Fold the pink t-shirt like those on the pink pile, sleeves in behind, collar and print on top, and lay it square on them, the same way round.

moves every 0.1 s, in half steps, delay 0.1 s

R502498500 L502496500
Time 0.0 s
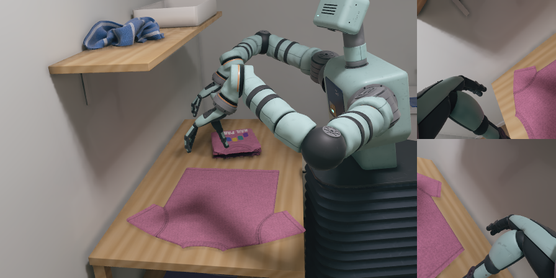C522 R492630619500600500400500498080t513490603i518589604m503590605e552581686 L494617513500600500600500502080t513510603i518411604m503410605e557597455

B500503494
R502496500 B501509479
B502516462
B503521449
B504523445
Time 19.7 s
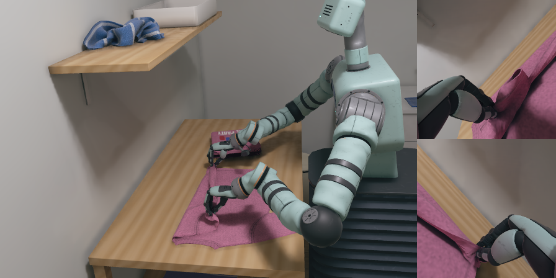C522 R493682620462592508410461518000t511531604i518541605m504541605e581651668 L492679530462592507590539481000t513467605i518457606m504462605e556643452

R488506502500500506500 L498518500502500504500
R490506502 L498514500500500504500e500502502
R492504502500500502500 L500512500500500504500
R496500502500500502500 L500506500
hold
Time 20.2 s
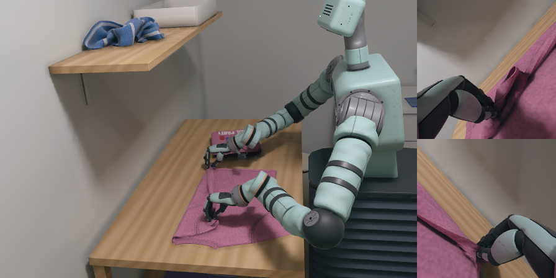C522 R489684621459591508411458518000t511531604i518541605m504541605e580651667 L491684530459591508589542482000t513467605i518457606m504462605e557645453

hold
hold
hold
hold
R502500502 L500498500
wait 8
R506498498498500492500 L506498500498500492500t505465480i497523487m501511493
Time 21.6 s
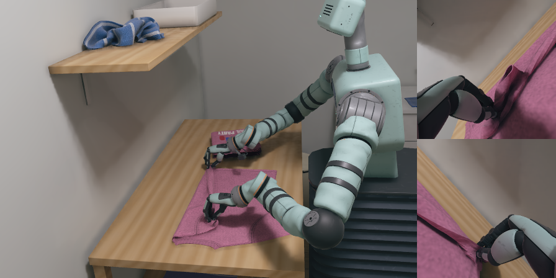C522 R489684621459591508411458518000t511531604i518541605m504541605e580651667 L490684530459591508589542482000t513467605i518457606m504462605e557645453

R510498498498500486500t504522490i498488494m500497497 L510498498498500486500t503476488i498513493m500502496
R512496498498500484500t502501498i500508501m499511500e486490502 L512496498496500484500t500499497i500493500m499485501
R512496496496500482500t501487500i500518500m499517500e486488502 L512496498496500482500t499514500i499487500m500477502
R512498498496500482500t502484501i499519501m500515500 L512498498496500482500t499518500i496483500m501480501
R512496498498500482500t501484501i499517499m500513500 L514496498496500482500t499518501i497483499
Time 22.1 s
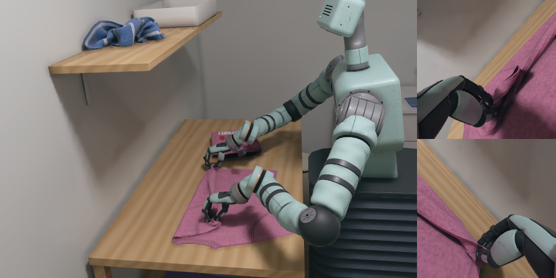C522 R492685620472596506406471519012t512528603i518551606m503553605e578650668 L493684529472596506594529481011t513471604i519449606m503446606e555643453

R514498496498500482500t500493500i499507499m500506500 L514498500498500482500t500510500i499491500m500496499
R512498496496500482500t500498500i500501499 L512498500498500482500t500502500i500498500
R512496498496500482500i500499500 L512496498496500482500
R512496498496500484500 L512496498496500484500
R508496498498500490500t500501500 L508496498498500490500
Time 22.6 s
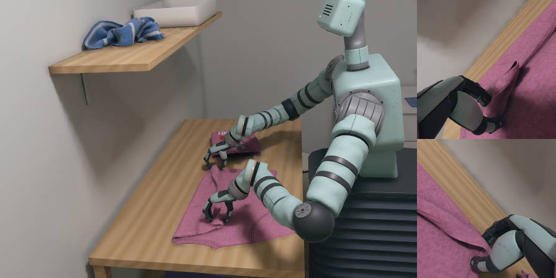C522 R496685619488599502403488520032t513517604i518561605m503562605e576648667 L497684529488599502597512480032t513483604i517439605m503439606e552640453

L504496500
hold
R502498500
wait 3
R516496498500500496500 L512496498500500496500
R528496495498500494500 L522496496498500492500
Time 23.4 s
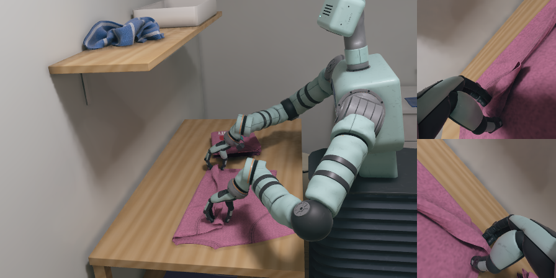C522 R496685619491600502402491520031t513518604i518561605m503562605e575648667 L498684529491600502598509480031t513483605i517439605m503439606e551640453

R532496495498500494500 L524496496498500490500
R532496493500500492500 L526496495498500490500
R532496493500500492500 L526496495498500492500
R532496493498500492500e504498506 L528496495498500492500e498488494
R534496493 L530494495498500490500
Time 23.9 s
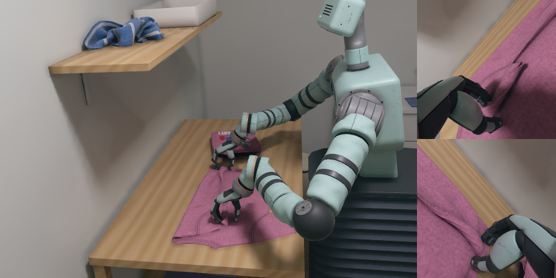C522 R504684617498600501402498520031t513518604i518561605m503562605e578649668 L504684527499600500598501480031t513483605i517439605m503439606e552638451

R534494493 L526492495498500490500
R532494495 L520490496498500492500
R526492497 L512488496500500494500
R518488498 L506484494500500496500
R514484500 L504480494498500496500
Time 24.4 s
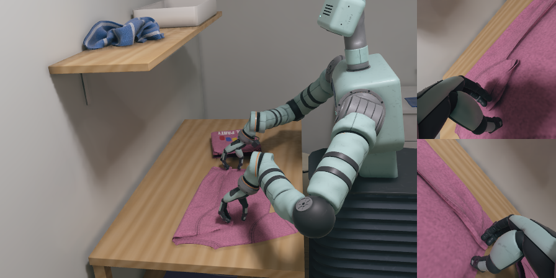C522 R513684615500600500402500520031t513518604i518561605m503562605e581650670 L510682526507600499598493480031t513483605i518439605m503439606e551635450

R512478502 L504476494498500496500
R510472500 L504472496500500496500
R508466500 L504468496500500496500
R508460502 L502466494500500496500
R506456502 L502464494498500496500
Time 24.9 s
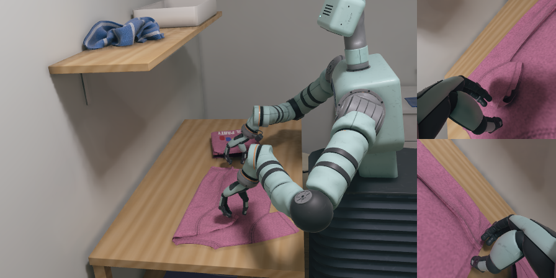C522 R515677615500600500402500520031t513518604i518561605m503562605e581649671 L511676524511599498597489480031t513483605i517439605m503439606e549630448

R504456502 L502462494498500496500
R502472500 L502476498
R502488500 L502490500
hold
hold
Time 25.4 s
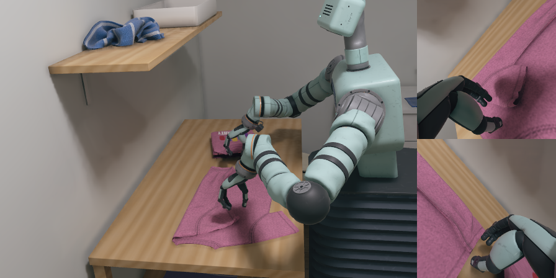C522 R516669616500600500402500520031t513518604i518561605m503562605e579646671 L511669523513599497597486480031t513483605i517439605m503439606e547624447

B499500500
B491500500
B477500500
B462500500
R514490498 B452500499
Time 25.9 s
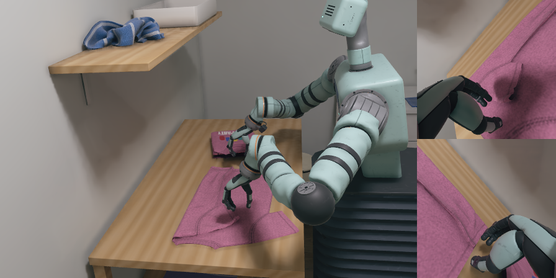C522 R521670614501600500402501520031t513518604i518561605m503562605e583646670 L516670522514599497597485480031t513483605i517439605m503439606e552624446

B447500499
B450500500
B459500500
B473500500
hold
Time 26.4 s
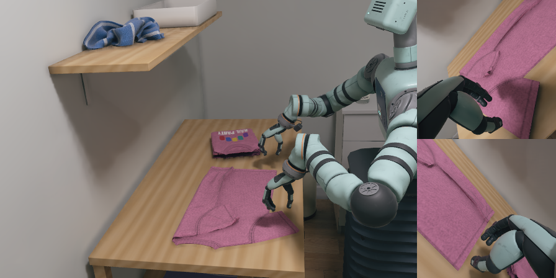C522 R549669609500600500402500520031t513518604i518561605m503562605e609646665 L544669516513599497597487480031t513483605i517439605m503439606e577625441

hold
hold
hold
hold
hold
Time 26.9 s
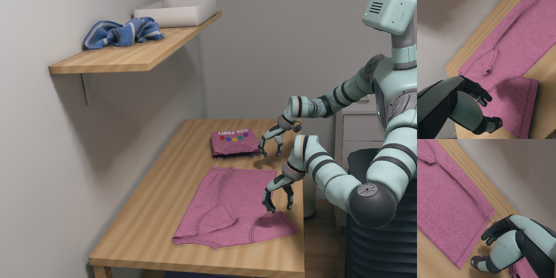C522 R548670609500600500402500520031t513518604i518561605m503562605e612646664 L543670517514599497597486480031t513483605i517439605m503439606e580625441

hold
hold
hold
hold
R500504500t500498500i500502500m500502500 L506504502500500502500t500502500i500498500m500498500
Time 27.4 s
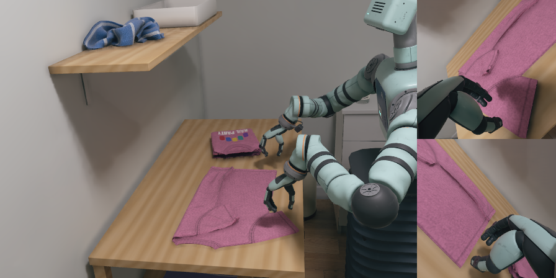C522 R549670609500600500402500520031t513518604i518561605m503562605e612646664 L543669516514599497597486480031t513483605i517439605m503439606e580625440

R496512498 L512512502502500506500
R492518498 L512518502502500508500
R490522496 L512522502500500508500
R490526496 L512528504502500510500
R492528498 L510530504502500510500
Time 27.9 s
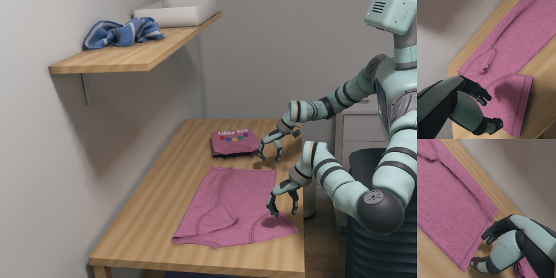C522 R546675608500600500402500520035t513516604i518563605m503563605e612648663 L546675517508600498598492480035t513484604i518437605m503437606e583628440

R494530500 L510530502502500510500
R498530500 L508530502502500510500
R500528500 L504528500
R500524500 L502524500500500504500
R502520500 L502520502500500502500
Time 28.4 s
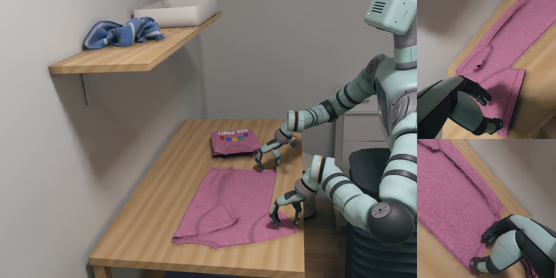C522 R545684608500600500402500520035t513516604i518563605m503563605e614651662 L547684517500600500598500480035t513484604i518437605m503437606e589636440

R504518500 L502516500
L502508500
R502500500
hold
hold
Rt500503500i500498500m500498500 Lt500497500i500503500m500503500
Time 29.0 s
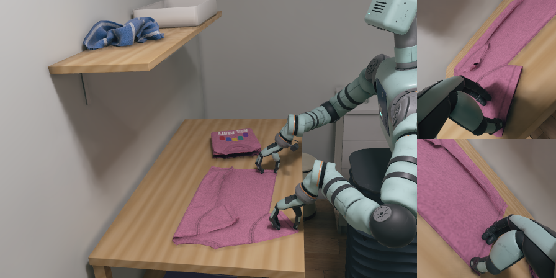C522 R545687608500600500402500520035t513516604i518563605m503563605e615652661 L547686517500600500598500480035t513485604i518437605m503437605e590638440

Rt500505500i500496500m500496500 Lt500495500i500505500m500505500
Li500505500m500505500
Rt500504500i500496500m500496500 Lt500495500i500506500m500505500
Rt500504500i500496500m500496500 Lt500495500i500506500m500505500
Ri500496500 Li500506500m500505500
Rt500504500i500496500m500496500 Lt500495500i500506500m500505500
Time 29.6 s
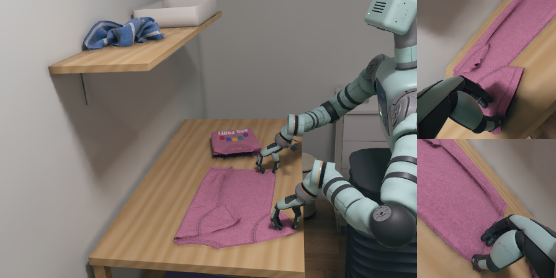C522 R545687608500600500402500520025t513521604i518559605m503559605e615652661 L547686518500600500598500480024t513480605i518443606m503443605e590638441

Rt500504500i500496500m500496500 Lt500495500i500506500m500505500
Ri500496500 Lt500495500i500507500m500505500
Rt500504500i500496500m500496500 Lt500495500i500507500m500505500
Rt500504500i500496500m500496500 Lt500494500i500507500m500505500
Rt500504500i500496500m500496500 Lt500494500i500508499m500505500
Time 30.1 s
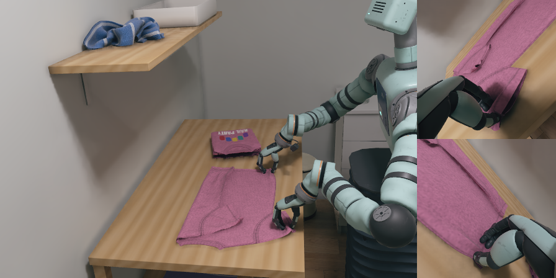C522 R545687608500600500402500520016t513526604i518554605m503554605e615652661 L547686518500600500598500480011t512475605i518451606m503450605e590638440

Rt500504500i500495500m500496500 Lt500494500i500509498m500506500
Rt500504500i500495500m500496500 Lt500493500m500506500
Rt499505500i500495500m500496500 Lt500493499m500506499
R502502500t499505500i500495500m500496500 Lt500498499m500506499
Rt500505500i500494500m500495500 Lt501488496i499507497m501504498
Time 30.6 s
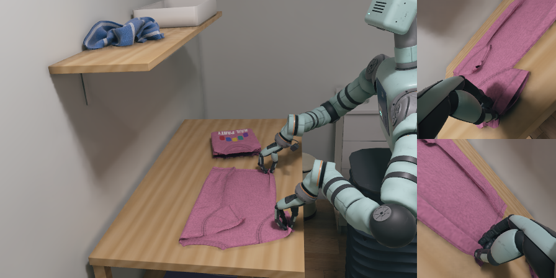C522 R545686608500600500402500520005t513530605i518549606m503548605e615652661 L547686518500600500598500480000t512470606i518458606m503457606e590638440

Rt500506499i500493499m500495500 Lt502481493i498512495m501505497
Rt500508499i500498499m500495500 Lt502475490i498515493m501506496
Rt500503499m500494500
Rt500505498i500496499m500498499
Rt501513496i499490498m501496498
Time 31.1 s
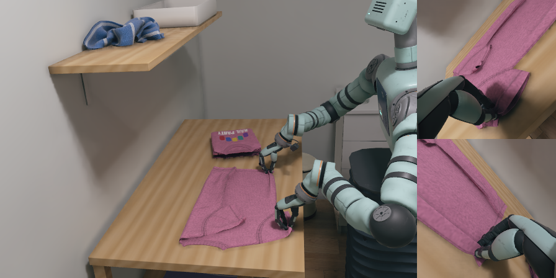C522 R545686608500600500402500520001t513532606i518547606m503544606e615652661 L547686518500600500598500480000t512470605i517458605m504459605e590638441

Rt501520492i499486495m501495496
Rt502525490i498484493m501493496
hold
Ri497486494
hold
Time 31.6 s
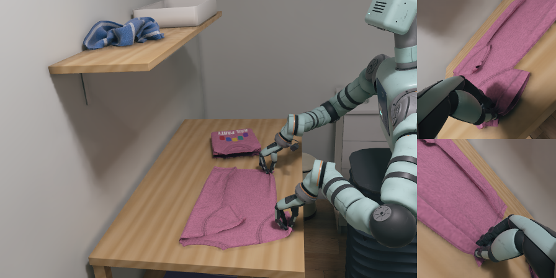C522 R545686608500600500402500520000t513532606i519543606m504545606e615652661 L547686517500600500598500480000t512470605i517458605m504458605e590638441

hold
Rt502524490
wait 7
R502494502 L500486500500500498500
R500488502500500496500 L496468500
R498484502 L492458502498500496500
R498482500498500496500 L490454502498500496500
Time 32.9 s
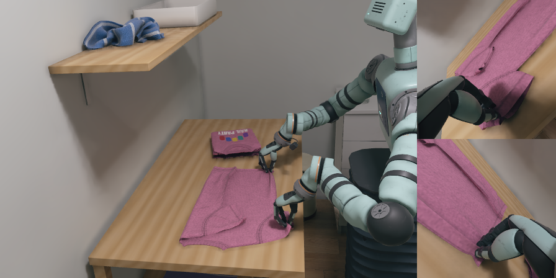C522 R544685608502600500402502520000t513532606i518543606m504545606e614651661 L546682517501600500598499480000t512470605i517458605m504458605e589636440

R496480502498502494500 L486452504500500496500
R494480504498500494500 L478452504500500494500
R492482504500500494500 L470454505498500492500
R488484504500500494500 L464454507498500494500
R486484504498500494500 L456456511498500494500
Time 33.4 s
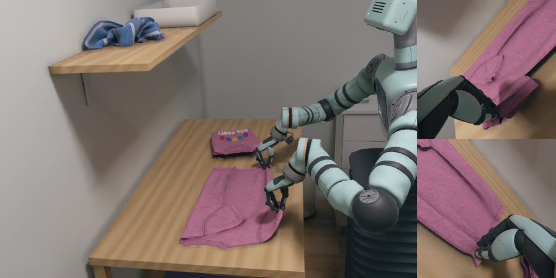C522 R542681609507600499402507520000t513532606i518543606m504545606e611649661 L540670519507600498598493480000t512470605i517458605m504458605e581629442

R484486504498500492500 L450458511498500492500
R482488506498500492500 L444464513500500492500
R482490506498500494500 L438472513500500494500
R480490506498500494500 L434478513498500494500
R480494506498500492500 L432486514498500494500
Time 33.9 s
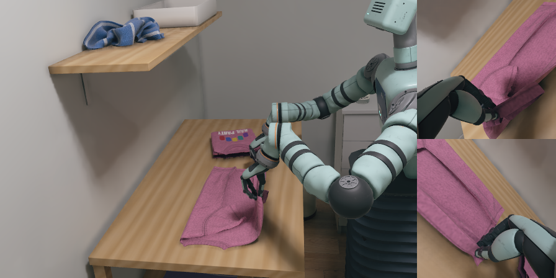C522 R537678610514599497403514520000t513532606i518543606m504545606e606646660 L524661522515599497597485480000t512470605i517458605m504458605e570624449

R480496506500500492500 L432498514498500494500
R482500506500500492500 L436506513498500494500
R484502504498500492500 L440512511500500494500
R486504504498500494500 L444520511500500494500
R488506504498500494500 L450526509498500494500
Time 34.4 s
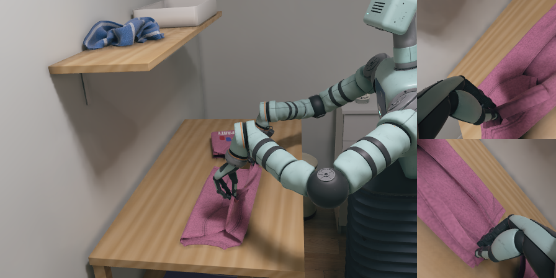C522 R532679611522597495405523520000t513532606i518543606m504544606e601643658 L505662525522597496595477480000t512470605i517458605m504458605e561624460

R490508504498500494500 L456532509498500494500
R492508504500500494500 L464536507498500496500
R494508502500500494500 L472536505498500496500
R496508502498500494500 L478536504498500496500
R498506502498500494500 L484534502498500496500
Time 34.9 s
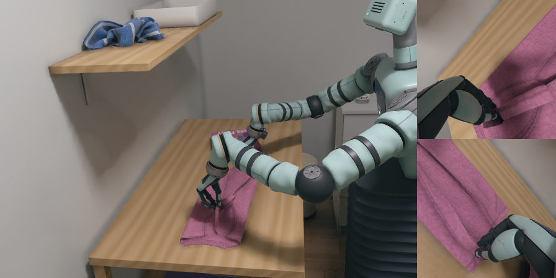C522 R529682612528596494406529519000t513532606i518543606m504544605e598643655 L494672527529596494594470480000t512470605i517458605m504458605e557627472

R500506502500500496500 L490532502498500496500
R502506502500500496500 L496530502500500496500
R502504500500500496500 L500526500
R502502500500500496500 L502520498500500498500
L502510498
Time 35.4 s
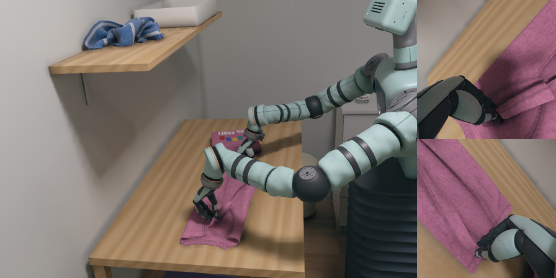C522 R529684613533594494408533519000t513532606i518543606m504544605e597643654 L492681528533594493592467480000t512470605i517458605m504459605e556631477

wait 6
L504496500
hold
hold
hold
R498498500500500506500 L498498502500500506500
